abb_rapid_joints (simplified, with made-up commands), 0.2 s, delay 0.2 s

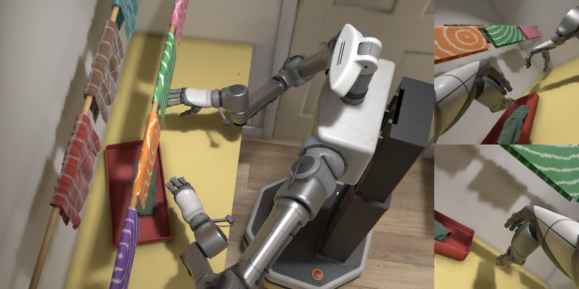R joints 21 22 -54 114 -37 -54 64, 599 2 906, 67 22 -71, 67 22 71, 75, tips 11 6 134, 25 97 136, 7 97 135, -12 97 131. L joints 52 91 -104 119 -98 -46 168, 472 268 911, 59 -45 -67, -54 41 -74, 16, tips 16 -35 134, 25 -67 136, 6 -67 135, -11 -67 131. Torso joints 700. Base. Camera 136 853 2441, 16 -45 -88, -94 -33 0
T_ROB_R: MoveAbsJ [20.8,22.4,-53.9,114.3,-37.1,-53.6,64.4], v10, fine, tool0;
T_ROB_R: g_MoveTo 74.8;
T_ROB_R: Set_thumb [11.2,5.7,134.1];
T_ROB_R: Set_index [24.8,96.7,135.6];
T_ROB_R: Set_middle [6.7,96.7,135.3];
T_ROB_R: Set_ring [-11.6,96.8,131.3];
T_ROB_L: MoveAbsJ [52.0,91.1,-103.8,119.4,-97.5,-46.1,167.6], v10, fine, tool0;
T_ROB_L: g_MoveTo 16.0;
T_ROB_L: Set_thumb [15.9,-34.6,134.5];
T_ROB_L: Set_index [24.9,-66.6,135.6];
T_ROB_L: Set_middle [6.3,-67.0,135.3];
T_ROB_L: Set_ring [-11.2,-67.4,131.1];
Set_torso [700.3];
Set_base [0.0,0.0,0.0];

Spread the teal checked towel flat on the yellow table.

T_ROB_R: MoveAbsJ [20.3,22.5,-52.9,113.9,-39.1,-52.9,65.3], v30, fine, tool0;
T_ROB_R: g_MoveTo 67.9;
T_ROB_R: Set_thumb [12.2,10.2,134.1];
T_ROB_R: Set_index [24.8,92.2,135.6];
T_ROB_R: Set_middle [6.7,91.2,135.3];
T_ROB_R: Set_ring [-11.5,91.3,131.3];
T_ROB_L: MoveAbsJ [51.1,89.1,-103.0,119.9,-94.4,-47.6,163.5], v40, fine, tool0;
T_ROB_L: g_MoveTo 22.8;
T_ROB_L: Set_thumb [14.9,-29.6,134.5];
T_ROB_L: Set_index [24.8,-71.6,135.6];
T_ROB_L: Set_middle [6.3,-72.0,135.3];
T_ROB_L: Set_ring [-11.2,-72.4,131.1];
Set_base [0.1,0.0,0.0];
